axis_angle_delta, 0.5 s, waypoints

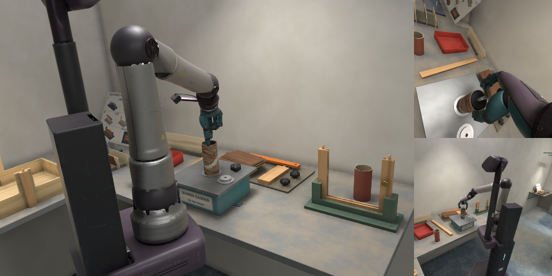R 366 277 1034, -1 0 -100, 52 86 -1, 59, tips 15 10 124, 24 84 126, 7 84 125, -10 41 66, -21 39 59. Base. Camera -180 -762 1427, 44 84 -32, 87 -49 -9

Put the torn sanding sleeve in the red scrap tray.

position: 0.1 -0.1 -2.5; rotation: 0.08 -0.14 0.99 2.0; gripper: 6.0; thumb: 0.0 0.0 0.0; index: 0.0 0.0 0.0; middle: 0.0 0.0 0.0; little: 0.0 0.0 0.0
base: 0.0 0.0 0.0
